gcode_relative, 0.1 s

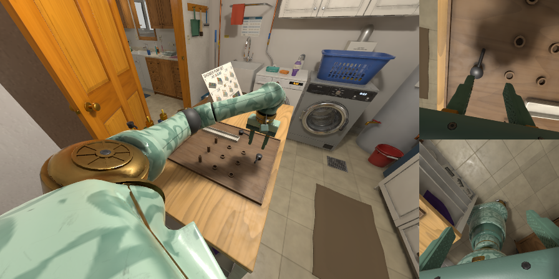R 432 -115 260, 0 0 -100, 0 -100 0, 110. L 554 322 95, 0 1 -100, -38 92 1, 45. Base. Head 55 39. Camera 132 70 484, 44 63 -63, 82 -57 0

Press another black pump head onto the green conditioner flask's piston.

T1 G91 G1 X0.3 Y-0.3 Z-0.2
T2 G91 G1 X4.0 Y-4.0 Z-9.9 A-0.1 B-0.1 C-1.2 S45.3
